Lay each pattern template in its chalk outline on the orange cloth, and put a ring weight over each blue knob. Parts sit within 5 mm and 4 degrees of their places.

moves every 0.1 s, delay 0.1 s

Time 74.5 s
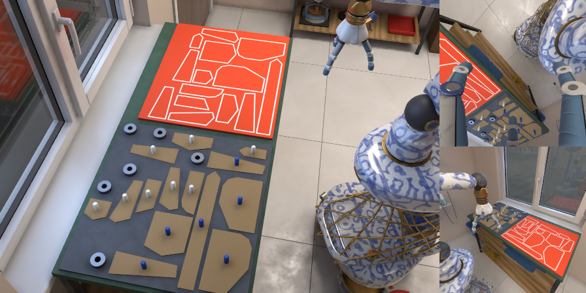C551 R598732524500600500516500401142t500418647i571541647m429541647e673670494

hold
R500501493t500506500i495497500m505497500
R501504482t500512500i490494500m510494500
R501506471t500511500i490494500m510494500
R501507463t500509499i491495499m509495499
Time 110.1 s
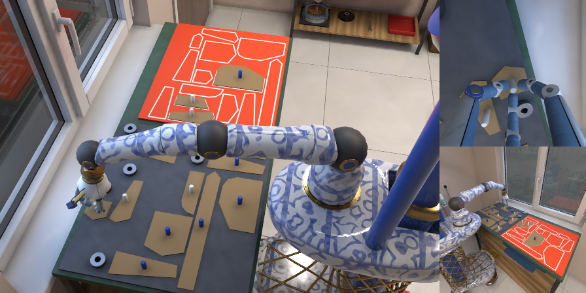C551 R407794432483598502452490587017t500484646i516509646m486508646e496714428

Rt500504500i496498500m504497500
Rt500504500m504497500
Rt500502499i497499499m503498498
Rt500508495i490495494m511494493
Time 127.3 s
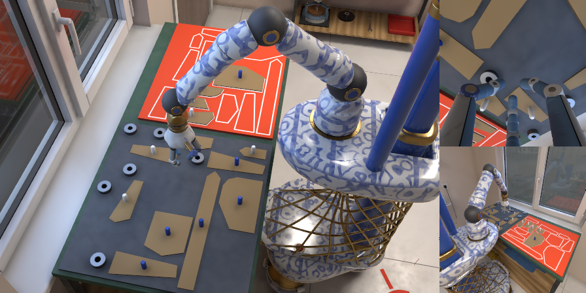C551 R470786463501600501400501503029t500477646i519511647m481511647e529671476

R491500436499517501500
R492500435499517500500
R491501436500517500500
R491500438500516501500
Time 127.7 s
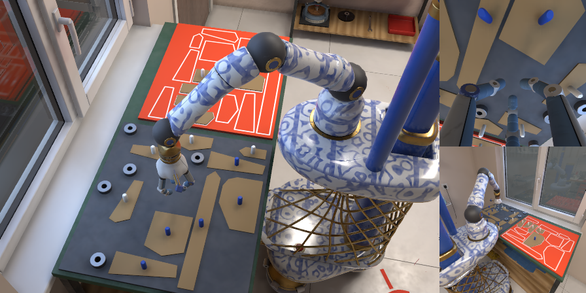C551 R466786436501600501404501527029t500477646i519511647m481511647e528679461

R492500441499515501500
R493500449499513501500
R495500462499510500500
R497500475500506500500
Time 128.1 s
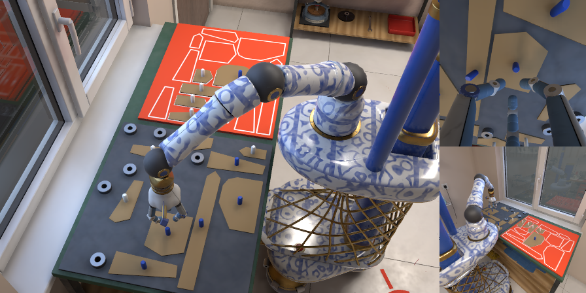C551 R463786414501600500411500545029t500477646i519511647m481511647e527690449

R498500488500503501500
hold
R500500500499500500500
hold
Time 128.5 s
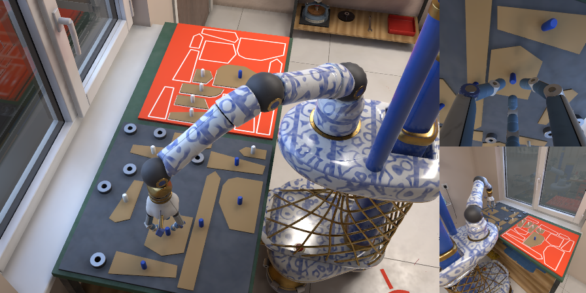C551 R462786411500600500412500548029t500477646i519511647m481511647e528693447

R500501500t500503500i498499500m503498500
R500509500t500505500i496497500m505497500
R500517501
R500519501t500505500i496497500m505497500
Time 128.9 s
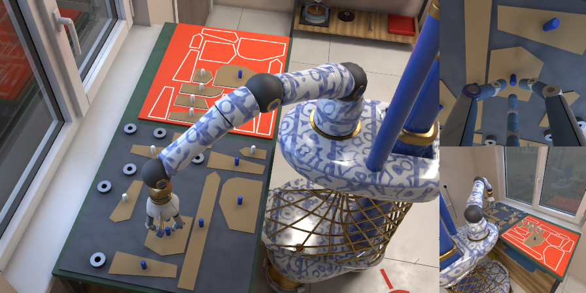C551 R462790411500600500412500548021t500481646i517509647m484509647e527695447

R501516500t500505500i495498500m505497500
R500511500t500505500i495498500m505497500
R500507500t500505500i495498500m505497500
Rt500501500i499499499m502499499
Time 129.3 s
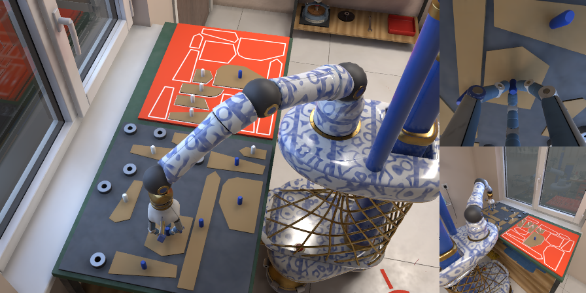C551 R462795411500600500412500548012t500486647i513508647m488507648e526697447

Rt500506497i492495495m509495495
Rt500511493i484490489m516491489
Rt500516491i479488486m521488486
R500498500t500515492
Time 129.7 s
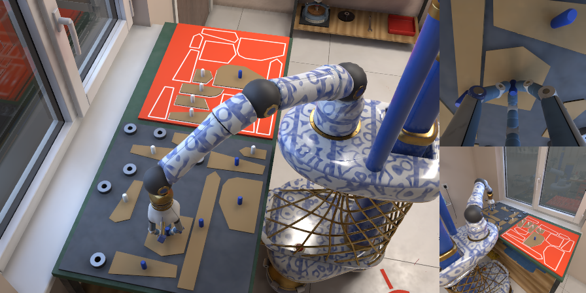C551 R462795411500600500412500548009t500487646i512507646m490506646e526697447

R500490500m519489487
R500480501
R501472505500499500500
R502471512500498500500
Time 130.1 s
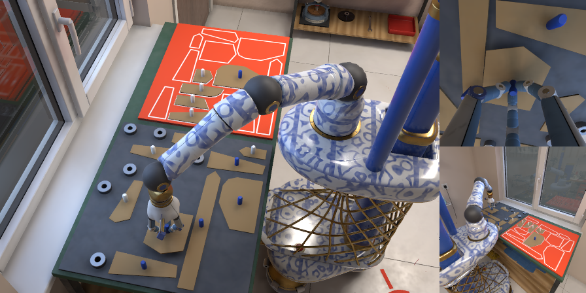C551 R463788412500600500412500547009t500487646i512507646m490505646e527693448

R504479525500495500500
R506488538500492500500
R509494551500489500500
R511497561500487500500
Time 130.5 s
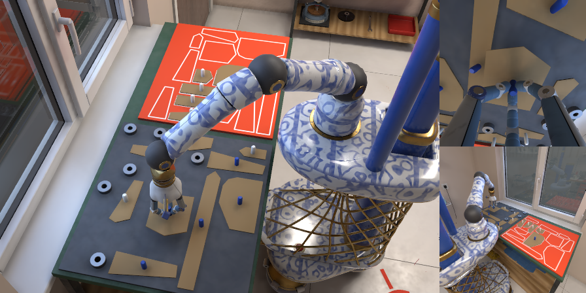C551 R465782427499600500407500537009t500487646i512507646m490505646e529680457

R512499565500486499500
R512499566501485499500
R512499566501485500500
R512499566500486500500
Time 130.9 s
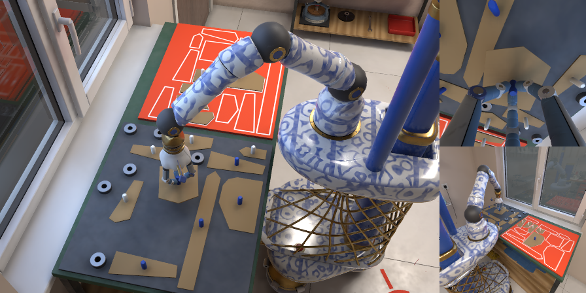C551 R470782455499600500401499516009t500487646i512507646m490505646e532670472

R511499565500486499500
R511499565501486499500
R512499566501486500500i481488488m520490487
R512500565500486500500
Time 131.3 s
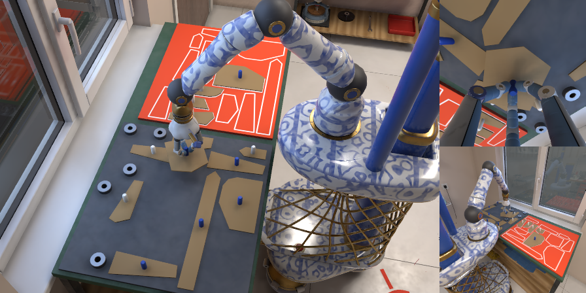C551 R475782482500600500400500496009t500487646i512507646m490505646e534664487

R512499566500486500500
R512500565500486500500
R511499565500485500500
R511499565501486500500
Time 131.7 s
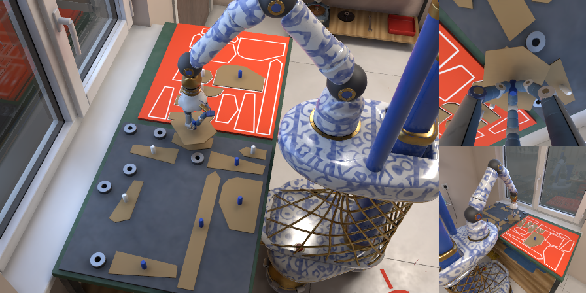C551 R480782507499600499402499478009t500487646i512507646m490506646e536662500

R512500565501486500500
R512500565500486500500
R511500565500486500500
R511500565500486500500
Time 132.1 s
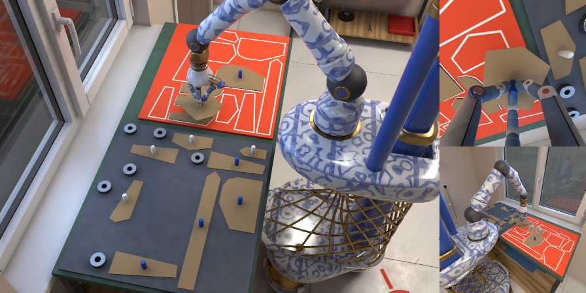C551 R485782538500600499410500456009t500487646i512507646m490506646e541664519

R511500564501486500500
R512499565501485500500
R512499565500485500500
R512500566500486501500
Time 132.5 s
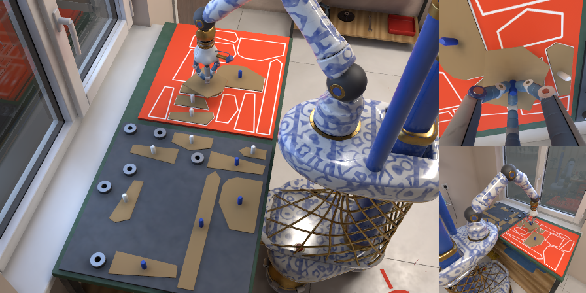C551 R490782566501600499422500438009t500487646i512507646m490506646e545670534

R511500565501486501500
R511500564501486501500
R511500565501486500500
R511500565501486500500
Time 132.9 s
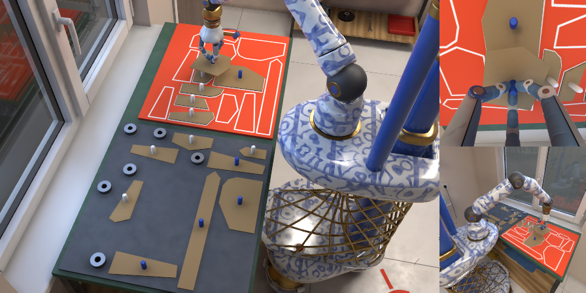C551 R495782593500600499436500423009t500487646i512507646m490506646e549680548

R511500559501487501500
R509500551501488501500
R506500538501491501500
R504500526501494500500
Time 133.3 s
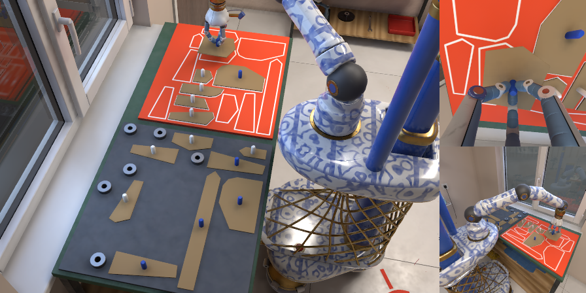C551 R499782615500600499450500413009t500487646i512507646m490506646e551694558

R502500513
hold
hold
hold
